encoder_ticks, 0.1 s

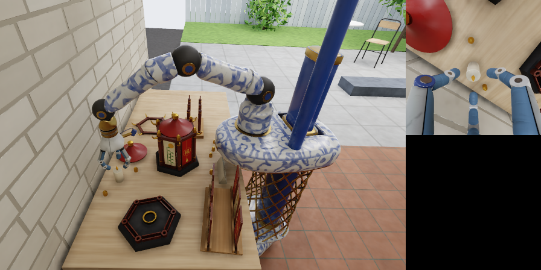R joints -13 59 -14 69 14 53 -93, 640 53 99, 0 -1 -100, 0 100 -1, 57, tips 0 -37 147, 31 18 147, -31 18 147. Torso joints 592. Base. Camera 439 778 765, -16 -79 -60, -98 17 4
1901,2719,1893,2838,2207,2656,994,57,0,-37,147,31,18,147,-31,18,147,592,0,0,2048

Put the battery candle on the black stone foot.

1902,2731,1894,2826,2207,2655,996,57,0,-36,146,32,19,147,-32,19,147,592,0,0,2048
